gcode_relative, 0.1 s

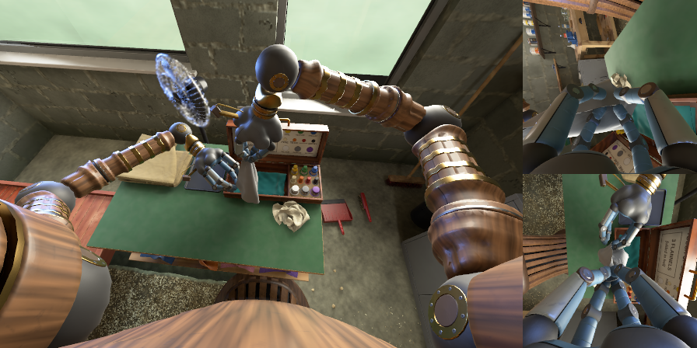R 480 68 1214, 0 24 -97, 71 -69 -17, 0, tips 0 -8 180, 10 0 181, 0 12 184, -10 2 183. L 482 135 1018, -49 -75 -44, -43 65 -63, 27, tips 0 24 178, 22 0 178, 0 -23 178, -23 0 177. Camera 104 4 1707, 53 4 -85, 7 -100 0

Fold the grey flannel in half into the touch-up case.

T1 G91 G1 X0.0 Y0.0 Z0.0 A0.0 B0.0 C0.0 S0.0
T2 G91 G1 X-0.7 Y-1.0 Z-0.7 A0.0 B0.0 C0.0 S30.0
